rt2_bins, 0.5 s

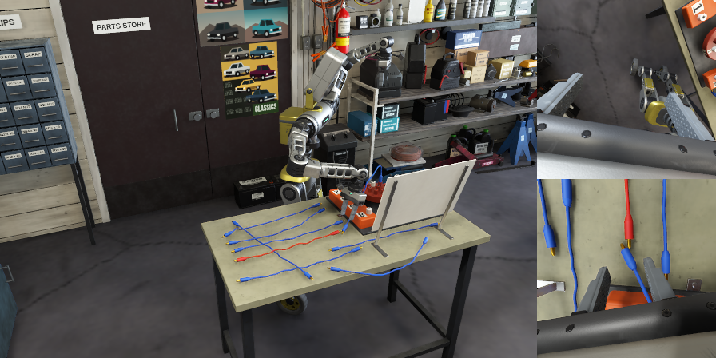R 359 -405 90, -16 -26 -95, -87 49 1, 46. L 326 360 520, 0 0 -100, 0 -100 0, 110. Base. Camera 787 -2089 1151, -39 80 -45, 91 42 -4

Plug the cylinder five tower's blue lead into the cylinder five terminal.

0 130 132 120 126 130 129 149 128 128 128 128 128 128 0 128 128 128
